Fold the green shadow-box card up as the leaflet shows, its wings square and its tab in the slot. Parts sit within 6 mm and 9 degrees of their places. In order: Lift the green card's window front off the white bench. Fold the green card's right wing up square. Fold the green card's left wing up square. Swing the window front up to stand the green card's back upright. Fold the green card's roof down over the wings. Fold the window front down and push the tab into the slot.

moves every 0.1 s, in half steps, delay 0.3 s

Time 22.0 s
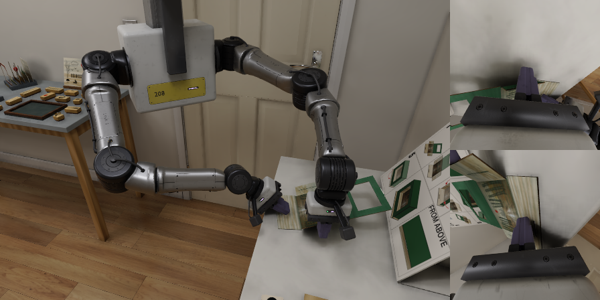C532 R541657412581558494442581504000e423616410 L557647383500600500400500508000e560581462

L471512539504500527500
L483518539503500529500
L489524534502500528500
L495528528503500525500
L498530521504500519500
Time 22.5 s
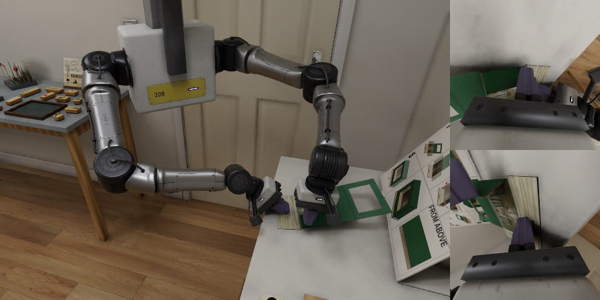C532 R541657412581558494442581504000e423617410 L549647393485599501402485508000e569580470

L500528514502500511500
L501522509
L501514504
L499504503499500498500
L492484503498500489500
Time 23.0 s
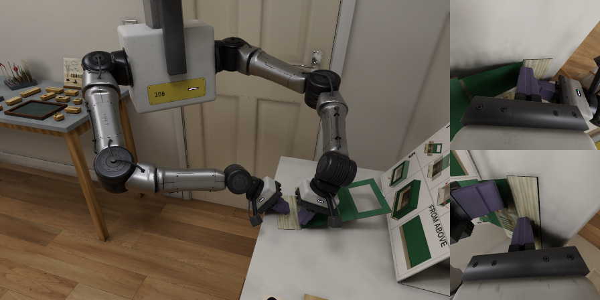C532 R541657412581558494442581504000e423617410 L548653399466594504406466508000e573588476

L487462502498500480500
L488446508498500472500e507438500
L498444521498500472500
L512456550499500474500
L521476573500500478500
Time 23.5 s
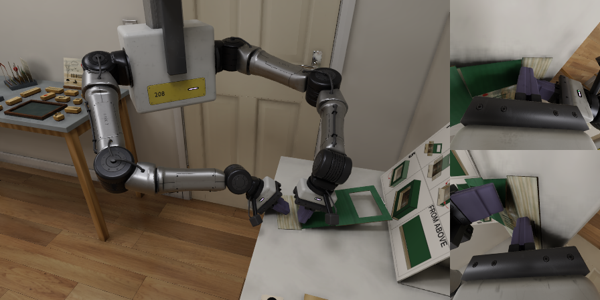C532 R541657412581558494442581504000e423617410 L547651400473596502404473508000e573585476

L516490555499500488500
hold
hold
hold
hold
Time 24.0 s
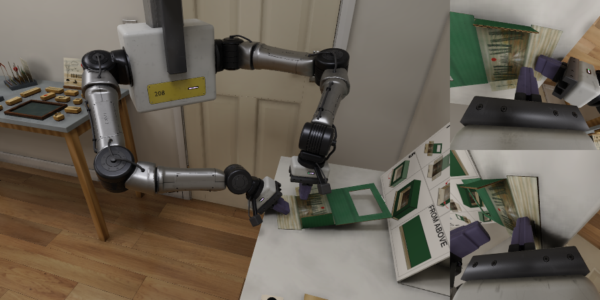C532 R541657412581558494442581504000e423616410 L550641411494600500401494508000e580573485

L504504461500498493500
L511506417499498488500
L504508393500498493500e429510415
L499512396
L500522430499500498500
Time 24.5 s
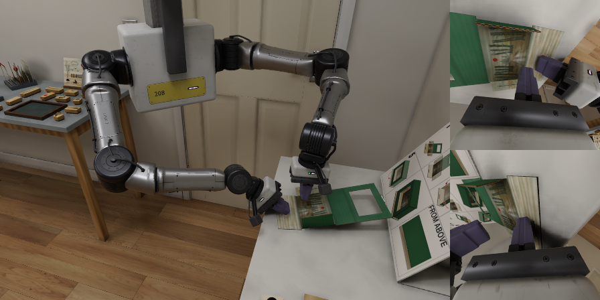C532 R541657412581558494442581504000e423616410 L551641408496600501400496508000e579573482

L504532473
L506526508500500507500
L500512524501500516500
L489506534500500522500
L482510537501500526500
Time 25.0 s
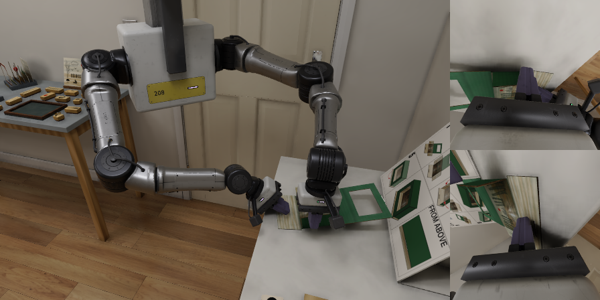C532 R541657412581558494442581504000e423616410 L552646387500600501400499507000e563578465

L483516536502500528500
L488522532502500528500
L490526528503500525500
L494530523502500520500
L499528516
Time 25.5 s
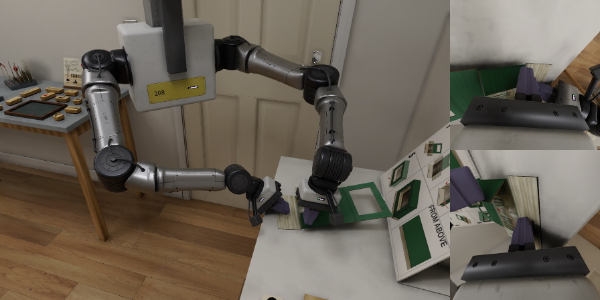C532 R541657412581558494442581504000e423616410 L550649395479598502402479507000e570583473

L500526510
L498516504
L496508505
L492484503500500490500e504474499
L491460504500500478500
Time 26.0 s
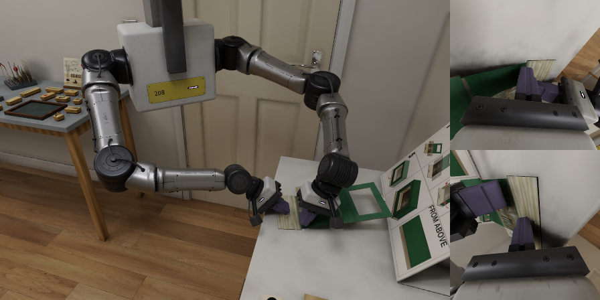C532 R541657412581558494442581504000e423616410 L549655399466594502406466507000e573589477

L496442508498500472500
L505442521498500472500
L517458549499500474500
L523476572500500478500
L516492555499500488500e528476537
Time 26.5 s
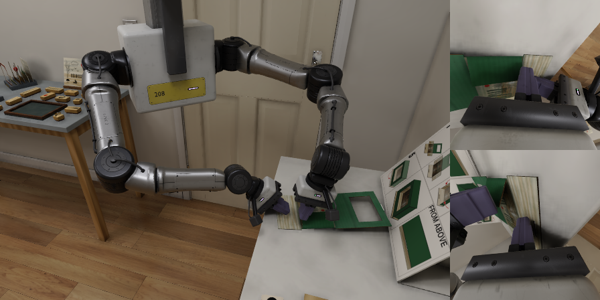C532 R541657412581558494442581504000e423617410 L548648400479598502403479507000e574582477

L504500519499500496500
hold
hold
hold
L511504524501500497500
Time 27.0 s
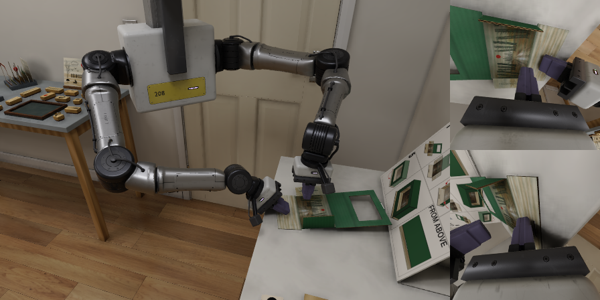C532 R541657412581558494442581504000e423616410 L552642411495600500400495507000e581573485

L528510544501500494500
L536512556501500494500
L534514557499500496500
L535520573499500496500
L538528590e536502580
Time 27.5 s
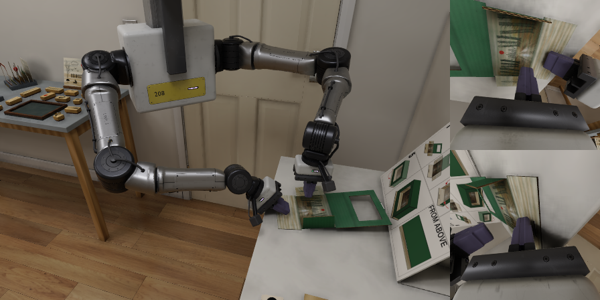C532 R541657412581558494442581504000e423616410 L555642415497600501400497507000e583573489

L540538597e529508582
L538546588e523514576
L526550562
L513544533
L503528508
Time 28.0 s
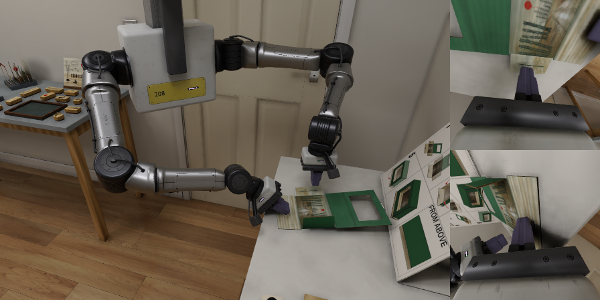C532 R541657412581558494442581504000e423617410 L566649436500600500400500507000e592574508

L497508492
L495486489
L492472491
L493464486
L491464477
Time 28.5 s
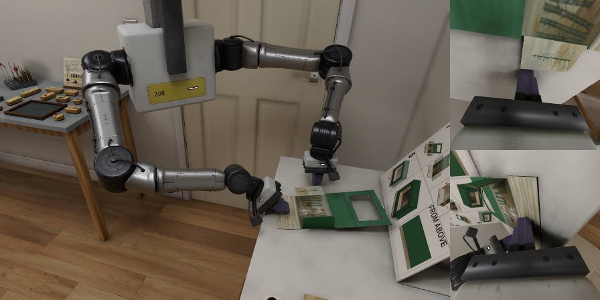C532 R541657412581558494442581504000e423616410 L570657443500600500400500507000e593578514

L490470468
L484476462499500503500
L460488462500500510500e490492461
L434498468500500514500
L431504470500500522500
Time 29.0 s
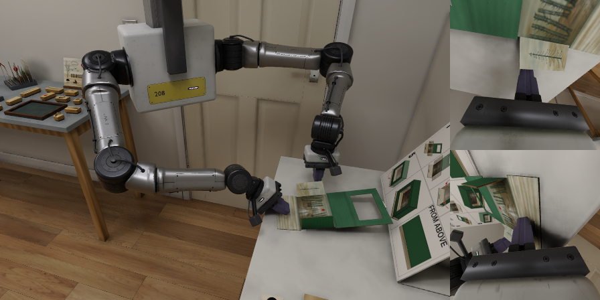C532 R541657412581558493442581505000e423617410 L569649439500600501400500507000e593575512

L442508472502500528500
L462514473502500528500
L476520473502500528500
L485524479501500523500
L490528485501500519500
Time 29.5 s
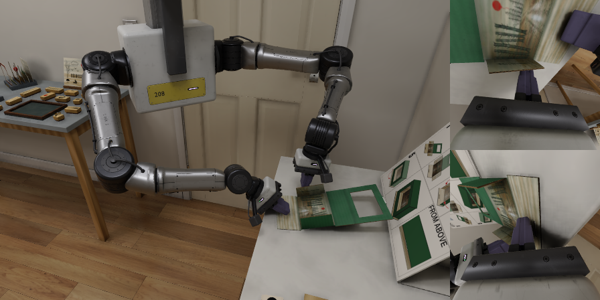C532 R541657412581558493442581505000e423617410 L555648430484599502401484507000e589576502

L492526491501500512500
L495522496
L497514499
L499506506497500499500
L499482516488496494500
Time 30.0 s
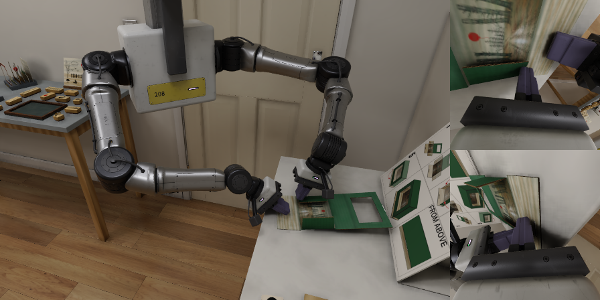C532 R541657412581558493442581505000e423617410 L551654424466594503406466506000e587583497

L506462530479492488500e526464555
L527458547472492488500
L550468558469492490500
L571484553468492493500
L579496538471494496500
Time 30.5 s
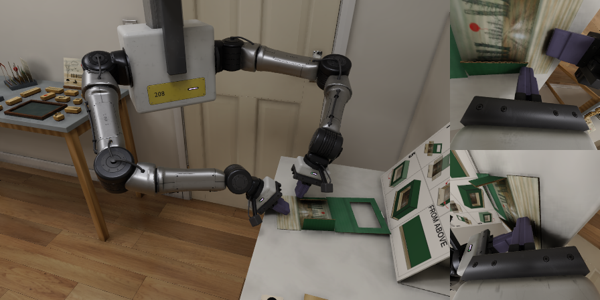C532 R541657412581558493442581505000e423617410 L552651427470595494405471506000e590581503

L554502521483496497500
L517502508494498499500
L500502500
hold
hold
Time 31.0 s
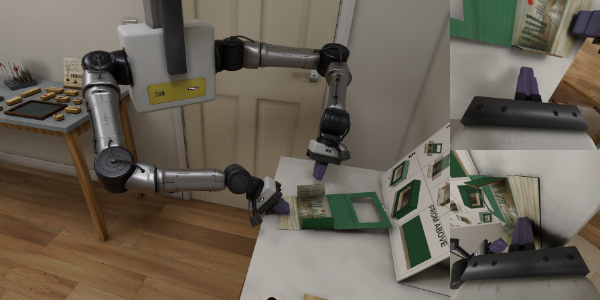C532 R541657412581558493442581505000e423617410 L568647438478592468403479507000e595579528

L540508494501504497500
L584512484501508494500e499498488
L598516484
L594516484499502496500
L590520487501500494500
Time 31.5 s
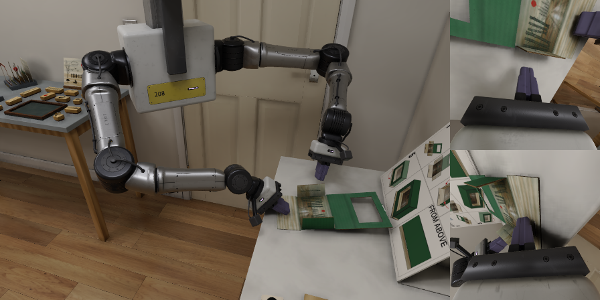C532 R541657412581558493442581505000e423617410 L572647437478592468402480508000e595579528

L589522485501500494500
L575524482501500494500
L558524482501500494500
L530518480
L504508478497498499500
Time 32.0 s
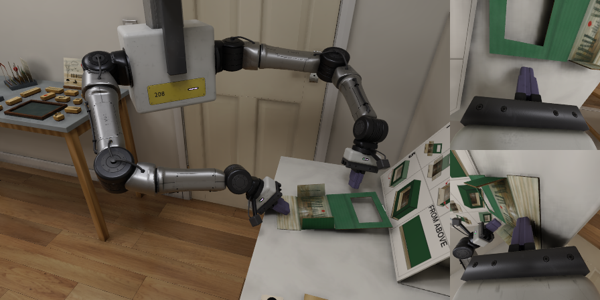C532 R541657412581558493442581505000e423617410 L598652432481593469402483511000e594582523

L486490483486496505500e501496502
L476474490474494511500
L465460495470494516500
L455454495470494520500
L444446497480496521500
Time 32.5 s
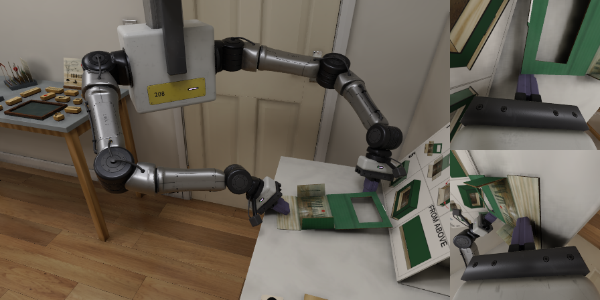C532 R541657412581558493442581505000e423617410 L605654426482592465402484510000e593584517

L433442502492498520500
L421444506498500521500
L412452510501500523500
L406466511504500524500e502486513
L401476512504500524500e501490509
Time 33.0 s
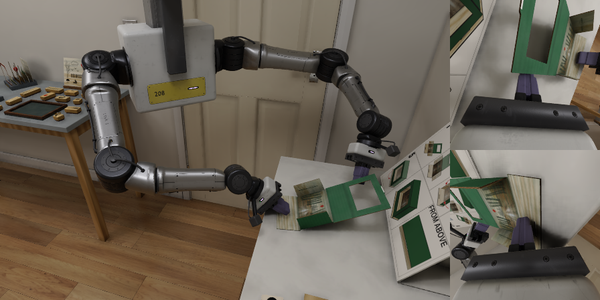C532 R541657412581558493442581505000e423617410 L593641425470579446405470510000e595583528

L409476512503500525500e501496504
L417476511504502527500e501498504
L422478510505502528500
L425482508505502525500
L438490499513510515500
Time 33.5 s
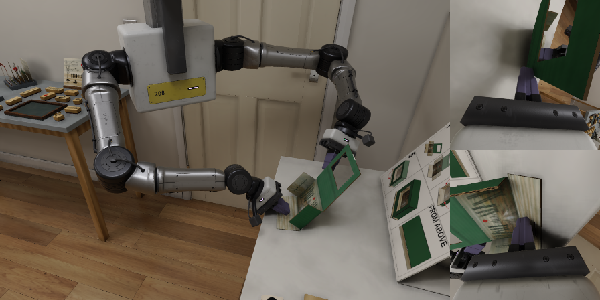C532 R541657412581558493442581505000e423617410 L568630427454571447414450508000e595580531

L455496487522518504500
L462500473528524498500
L465502466529524497500
L464504462528524498500
L463506460528524498500e471490401
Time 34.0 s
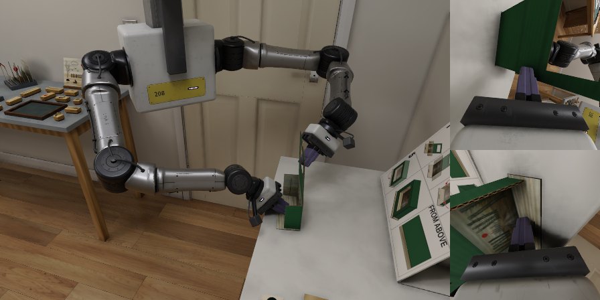C532 R541657412581558493442581505000e423617410 L551626427439567458424436507000e595580525

L464514462527522496500e466490405
L467518467525520497500
L474520477520518498500
L481520484515514497500
L488518494509506499500
